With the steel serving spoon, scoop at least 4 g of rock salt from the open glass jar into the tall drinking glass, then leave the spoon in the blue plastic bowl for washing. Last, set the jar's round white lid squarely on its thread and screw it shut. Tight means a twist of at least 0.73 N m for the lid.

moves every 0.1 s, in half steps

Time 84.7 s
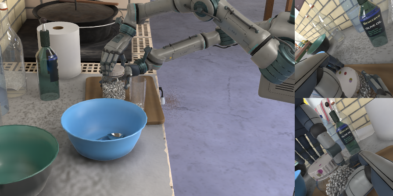C527 R473679625472534410405500530085t516498623i521600620m504597623r487596619l472593602e590646689 L473661626500600500569500573085t515503622i521404621m504402623r488402620l472404602e552588587

Lt500495500i500503501m500504500r500504500
Lt500495500i500504501m500504500r500504500l500504502
Lt500495500i500513502m500504500r500504500l500504502
Lt500496500i500503501m500504500r500504500l501504502
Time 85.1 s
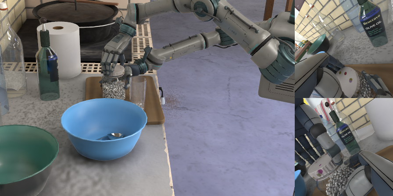C527 R473679625472534410405500530085t516498623i521600620m504597623r487596619l472593602e590646689 L473661626500600500569500573076t515499622i521409622m504406623r488407620l472409604e552588587

Lt500501500i500497499m500504499r500504500l501504501
L502500502m500504499r500504500l500504501
Lt500482500i500511502m500504500r500504500l500501500
Lt502461495i499522502m500510500l500499500
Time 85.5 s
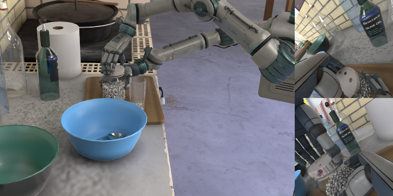C527 R473679625472534410405500530085t516498623i521600620m504597623r487596619l472593602e590646689 L473661626500600500569500573074t515497622i521408622m504407623r488411620l472413605e552588587

L500500500500502500500t504448486i499530500m500516499
L500500500500514500500i499528500m501517499r500507500
L500500500500532500500t504449485i499530499m501519498l500502501
L500502498500558500500r500507500e501460448
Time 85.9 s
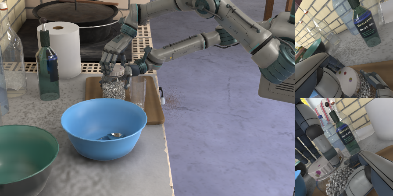C527 R473679625472534410405500530085t516498623i521600620m504597623r487596619l472593602e590646689 L473661626500600500581500559072t516495623i521409622m503408623r487412620l472413605e552585585

L500502498500580498500r501507500
L502504498500588498500
L502504498500590500500e483484405
L502506498500590500500
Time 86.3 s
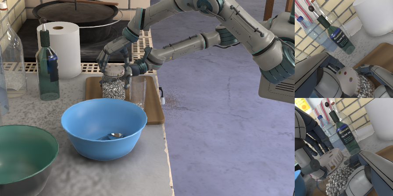C527 R473679625472534410405500530085t516498623i521600620m504597623r487596619l472593602e590646689 L474660627500600500600500498071t517495623i521409622m503408623r488413620l472414605e550578567

L501506496500592498500
L503508496500592498500t501448483e456552391
L502510498500590498500e455576399
L500510498500588498500e459592418
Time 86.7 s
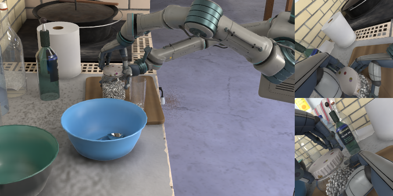C527 R473679625472534410405500530085t516498623i521600620m504597623r487596619l472593602e590646689 L475660626500600500576500435071t517495623i521409622m503408623r488413620l472414605e542587544

L501510496501586496500
L499510496501588496500t500449483r501507500
L499510496501588496500
L499510496501572496500
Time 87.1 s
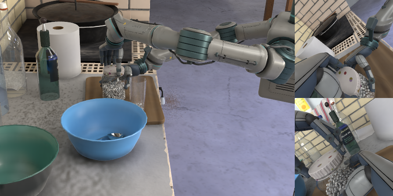C527 R473679625472534410405500530085t516498623i521600620m504597623r487596619l472593602e590646689 L475660625499600500530500404071t517495623i521409622m503408623r488413620l472414605e536605538

L498510498502552498500
L500510500500540498500
L500510500498536498500
L500510500498524498500t496449483i499531499m502518498
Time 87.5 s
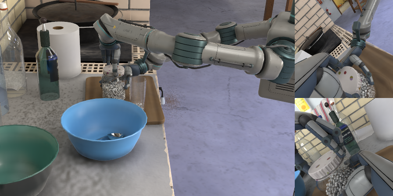C527 R473679625471534410405500531085t516498623i521600620m504597623r487596619l472593602e590646689 L474660625499600501496500400070t523494623i520408622m502409623r487415620l472414605e534610543

L502510500500512498500t492450483r501506500
Lt489450483
hold
Lt487450483m504518498
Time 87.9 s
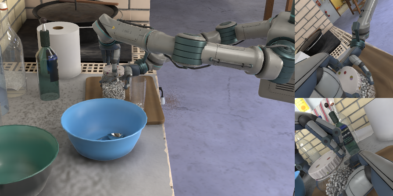C527 R473679625470534411405500531085t516498623i520600620m504597623r487596619l472593602e590646690 L474660625499600501495501400070t523494623i519408622m502409623r487415620l472414605e534611544

hold
Lt486450483i502532500r502506499
hold
L502510500498514498500t485450482
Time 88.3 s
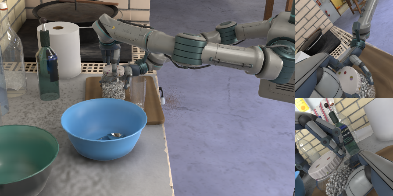C527 R473679625470534411405499532085t517498623i520600620m504597623r487596619l472593602e590646690 L474660625499600501495501400071t522494623i520408622m503409623r487415619l472414605e534611544

L502510500498530498500r502504500
L502510500498536500500
L504510501498530500500r502502500
L504510501498522498500
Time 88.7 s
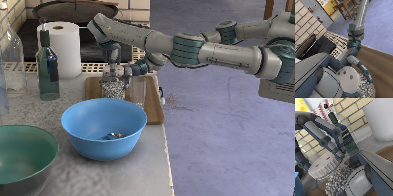C527 R473679625468534412406499534085t518498624i520600620m504597623r487596619l472593602e590646690 L474660625500600500481500402069t525493623i520408622m501409623r487415619l472414605e533613549

hold
hold
hold
Lm506518498r504502500
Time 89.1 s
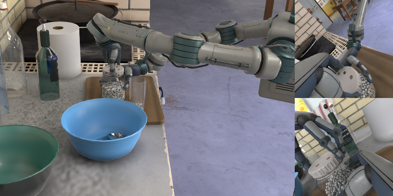C527 R473679625467534412406499534085t518498624i520600620m504597623r487596620l472593602e590645690 L474660625500600500480500402069t525493623i520408622m501409623r487415619l472414605e533613550

hold
Rt501553489i500474503r501493501l500499501 Lt489457489i501524501m503514499r502502500
Rt499539496i501483503m501491500r501499500l500502499 Lt494486499i501508501m501504500r500501500
Rt498508499i501500499m500505498r501509498l499511494 Lt499501500i500499500m499499500r499499500l500499500
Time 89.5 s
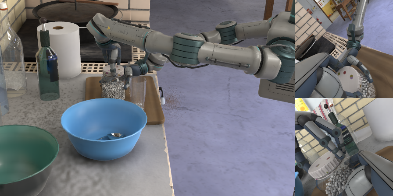C527 R473679625468534412406499533086t518498623i520600620m504597623r487597619l472594602e590645690 L474660625500600500479500402070t529494623i520408622m501409623r487415619l472414605e533613550

Rt495487495i501510495m500515496r500513497l499514492 Lt497503500i500497499m500496500r500496500l500497499
Rt497483494i501510495m500515496r500512497l499512493 L504508499t496505500i500495499m500494500r500494500l500495498
Rt498482493i501510495r500510497l500506496 L502506498500506500500t492517499i500488497m501486500r501483500l500490496
Rt501493497i500504498m500504499r500505498 Lt492514499i501491497m502490500r501486500
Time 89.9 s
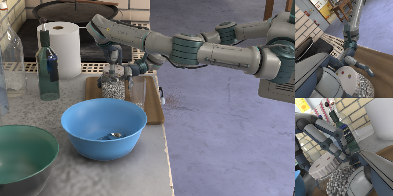C527 R473679625472534410405500530093t514481617i521612614m504613619r487612616l471608594e590646689 L474661625500600500475500403092t522506623i520399620m501399623r487403620l472406602e533614551

Rt501499500 Lt492508499i501496499m502495500r501492500l500492496
R500500502t502501501i500499501 L500498500t495500500m502500500r500496500
R502496512t500501501 L500490500r500498500
R507492523 L500476500
